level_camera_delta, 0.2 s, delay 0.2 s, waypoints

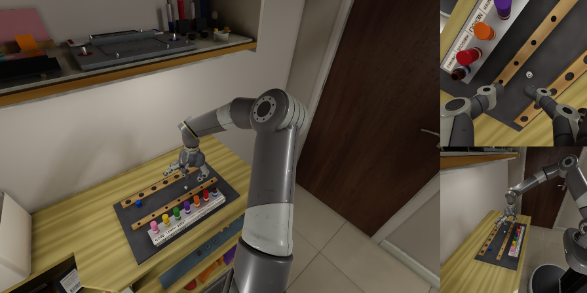R -128 721 631, -6 100 1, -96 -6 27, 32, tips 0 -29 176, 30 124 157, 0 26 178, -30 121 160. Base. Camera 841, 0 65 76, 100 0 0

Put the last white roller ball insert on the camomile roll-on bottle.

R455555517500469500501t500500500i500500500m500500500r500503497 B501500500
